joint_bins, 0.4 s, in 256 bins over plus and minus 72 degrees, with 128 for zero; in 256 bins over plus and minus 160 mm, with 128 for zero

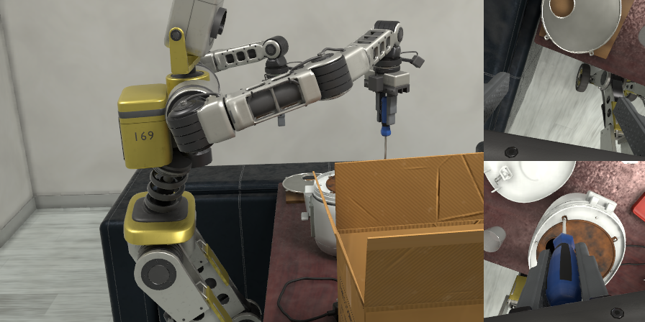R joints 106 3 -93 57 -74 96 -153, 514 12 323, -1 2 -100, 46 -88 -2, 24. L joints 132 98 -120 128 93 -103 31, 287 390 241, 0 0 -100, 0 -100 0, 110. Torso joints 397. Base. Camera 97 -1621 817, 3 94 -33, 100 -6 -7

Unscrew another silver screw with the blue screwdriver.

130 128 126 127 131 128 178 0 128 128 128 128 128 128 128 255 128 128 128 128
